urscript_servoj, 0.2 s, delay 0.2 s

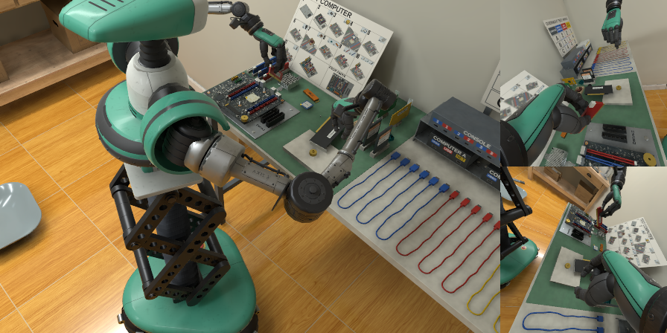R joints 69 49 -57 91 104 -85 -55, 478 -161 1058, 0 -4 -100, -6 100 -4, 12, tips 15 28 124, 15 66 125, 6 44 74, -10 40 66, -22 39 60. L joints 28 76 -28 116 106 -48 -16, 437 205 1045, -4 -36 -93, -73 64 -22, 1, tips 15 -39 124, 24 -55 125, 7 -55 125, -10 -43 56, -22 -41 51. Torso joints 328. Base. Camera -123 -951 1964, 25 62 -74, 92 -38 -1
servoj([1.2086, 0.8469, -0.9962, 1.5916, 1.8077, -1.4809, -0.9520]) # right
rq_move(224) # right
set_thumb([0.015, 0.028, 0.124]) # right
set_index([0.015, 0.066, 0.125]) # right
set_middle([0.006, 0.044, 0.074]) # right
set_ring([-0.010, 0.040, 0.066]) # right
set_little([-0.022, 0.039, 0.060]) # right
servoj([0.4833, 1.3237, -0.4855, 2.0206, 1.8568, -0.8405, -0.2769]) # left
rq_move(253) # left
set_thumb([0.015, -0.039, 0.124]) # left
set_index([0.024, -0.055, 0.125]) # left
set_middle([0.007, -0.055, 0.125]) # left
set_ring([-0.010, -0.043, 0.056]) # left
set_little([-0.022, -0.041, 0.051]) # left
set_torso([0.328])
set_base([0.000, 0.000, 0.0000])

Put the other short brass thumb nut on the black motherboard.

servoj([1.2118, 0.8427, -0.9985, 1.5866, 1.8043, -1.4855, -0.9531]) # right
rq_move(223) # right
set_ring([-0.010, 0.041, 0.066]) # right
set_little([-0.021, 0.039, 0.060]) # right
servoj([0.2749, 1.5901, -0.4246, 2.0742, 2.1062, -0.5635, -0.7316]) # left
rq_move(255) # left
set_thumb([0.017, -0.056, 0.118]) # left
set_index([0.022, -0.046, 0.122]) # left
set_middle([0.006, -0.046, 0.120]) # left
set_ring([-0.010, -0.042, 0.056]) # left
set_little([-0.021, -0.041, 0.052]) # left
set_base([0.000, 0.000, 0.0001])
